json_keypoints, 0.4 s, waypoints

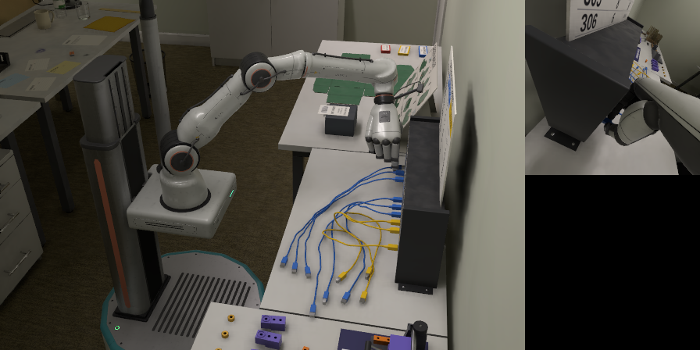R 728 168 95, 17 1 -98, 1 -100 -1, 0, tips 21 52 175, 23 82 177, 9 64 89, -15 61 80, -31 60 72. Base. Camera 745 -1514 1144, -22 81 -55, 97 24 -3
{"arm": {"points": [707.2, 167.5, 213.1, 728.0, 178.5, 95.0, 728.1, 158.5, 94.9], "thumb": [21.1, 52.4, 175.0], "index": [23.0, 81.9, 177.2], "middle": [9.3, 63.7, 89.1], "ring": [-14.7, 60.7, 79.8], "little": [-31.4, 59.6, 72.4]}, "base": [0.0, 0.0, 0.000]}

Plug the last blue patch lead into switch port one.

{"arm": {"points": [712.5, 167.9, 213.6, 733.6, 179.0, 95.5, 733.8, 159.0, 95.4], "thumb": [25.6, 67.6, 170.2], "index": [25.0, 65.9, 172.4], "middle": [9.2, 63.7, 89.0], "ring": [-15.0, 61.0, 79.4], "little": [-30.8, 59.6, 72.3]}, "base": [0.1, 0.0, 0.000]}
